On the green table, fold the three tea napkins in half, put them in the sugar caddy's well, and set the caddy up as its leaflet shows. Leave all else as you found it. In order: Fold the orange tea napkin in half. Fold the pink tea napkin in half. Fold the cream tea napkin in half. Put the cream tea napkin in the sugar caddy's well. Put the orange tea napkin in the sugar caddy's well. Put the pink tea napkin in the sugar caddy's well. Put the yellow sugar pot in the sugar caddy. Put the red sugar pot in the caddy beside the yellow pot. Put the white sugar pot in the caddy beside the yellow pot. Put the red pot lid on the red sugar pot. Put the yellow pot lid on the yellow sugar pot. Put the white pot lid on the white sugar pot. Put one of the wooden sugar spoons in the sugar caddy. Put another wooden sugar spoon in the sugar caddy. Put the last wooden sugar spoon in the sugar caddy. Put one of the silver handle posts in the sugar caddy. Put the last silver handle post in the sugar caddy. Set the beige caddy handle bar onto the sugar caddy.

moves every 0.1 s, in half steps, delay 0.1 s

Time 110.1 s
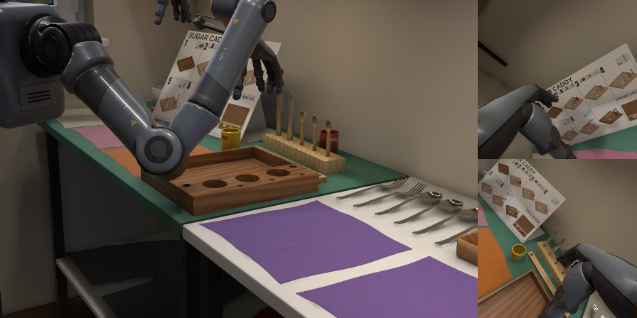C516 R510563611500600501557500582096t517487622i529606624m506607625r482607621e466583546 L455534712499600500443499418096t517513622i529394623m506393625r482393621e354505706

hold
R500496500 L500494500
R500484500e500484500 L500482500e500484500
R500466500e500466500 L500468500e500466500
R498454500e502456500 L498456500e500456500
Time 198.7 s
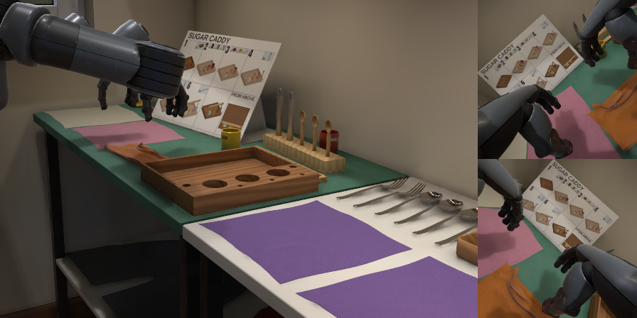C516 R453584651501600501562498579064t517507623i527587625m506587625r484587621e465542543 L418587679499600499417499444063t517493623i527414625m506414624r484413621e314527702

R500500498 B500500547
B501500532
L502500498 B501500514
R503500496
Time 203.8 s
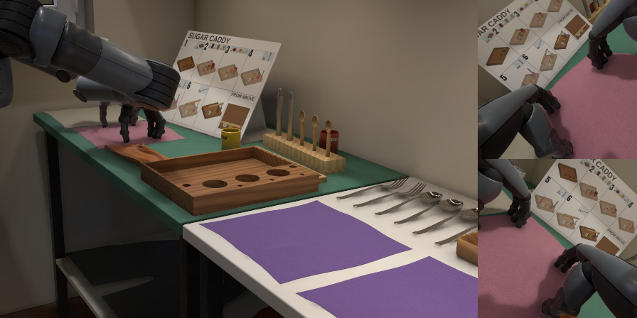C516 R436607680501600502577498564065t517506623i527588625m506588625r484588621e458556581 L413610716500600500407500462065t517494623i527413625m506413624r484412621e305535697

Lm500498501
hold
Rt501498500
hold
Lm500497501
Rm500501500 L498510500t500501501
L498510500500502502500
R500508500498500502500
L500510500m500497500
L500510500498500500500i500501500m500499500r500501500
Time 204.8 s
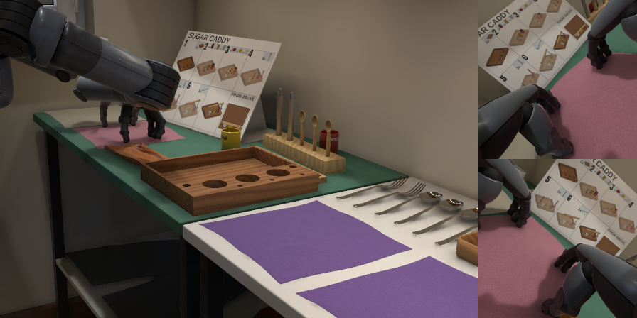C516 R436607679500600501577499564065t517506623i527588625m506588624r484588621e458556581 L413610716500600501407500463065t517493624i527412625m506413625r484412621e305535697

Rt500505500i499494500m500495500r500496500 Lt500490499i499507500m500503499r501506500
Rt500506500 L498508500t501475497i499515499m500508499
Ri499494500r500496500 Lt503460492i498522497m500513498
Rt500506500i499495500m500495500r500495500 Lt504460489i498523496m500515498r501506500
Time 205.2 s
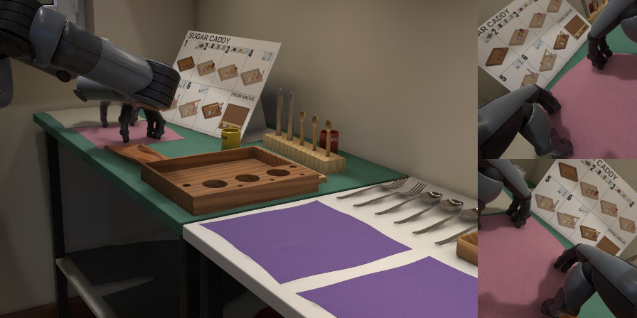C516 R436607679501600501577499564063t517506623i527583625m506587624r484585621e458556581 L413610716500600500407500463056t516489624i527418625m506416624r484417621e305535697

Rt500506500i500495500m500495500r500495500 Lt504469488i498520495m500517497r501511500
Rt500506500r500495500 L500506502t502484493i499517496m500515498r501515500
Rt500506500i500495500m500495500r500495500 Lt500492498i499513497m500512499r501513499
Rt500506500m500495500r500495500 L498506502t501493498i499512496m500509499r501511499
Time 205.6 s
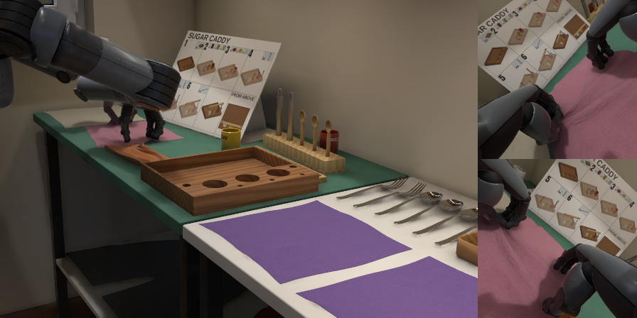C516 R436607680500600501577499564057t517509623i527581625m506583624r485579621e458556581 L413610716500600500407500463000t520449613i525441621m506436621r485428622e305536697

Ri500495500m500495500r500495500 L500506502t501490496i499513495m500508499r501507498
R500510498t500506500m500495500r500494500 L500508502t502489495i499515495m500507499r500505498
Ri500495500m500495500r501494500 Lt502488495i499516495r500504499
Rt500506500m500496500r501494500 Lt503487494i499516494m500506499
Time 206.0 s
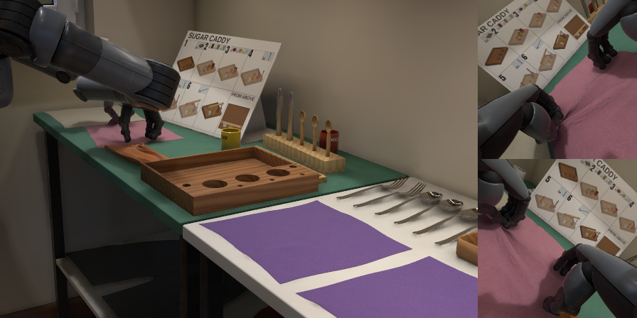C516 R436607680500600501577499564051t517511623i526579625m506578624r485573621e458556581 L413610716500600500407500463000t518448615i524443622m506445621r486439620e305536697

R502508500t500506500i500495500m500496500r501494500 Lt503486493i499518493m500507498
Ri500499500m500496500r501494500 Lt503485492m500507498r500502500
R502510500t500506500m500496500r501494500 Lt504484491i498519492m500507497
Rt501506500m500496500r501494500 Lt504483491m500507497r500502500
